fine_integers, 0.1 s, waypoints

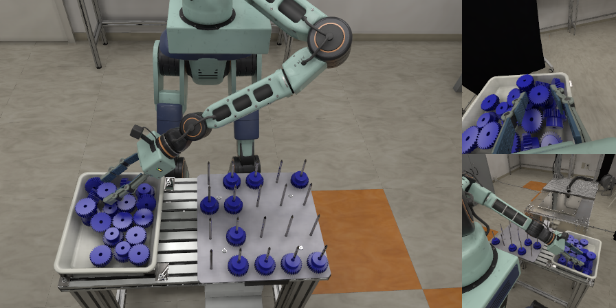R 392 -252 72, 21 -79 -57, -96 -26 0, 57. Base. Camera 958 -6 871, -64 6 -76, 5 100 4
39193,-25182,7168,18869,-14381,9837,5741,0,0,0

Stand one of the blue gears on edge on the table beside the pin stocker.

39213,-25103,7275,18878,-14377,9838,3945,20,-12,-6
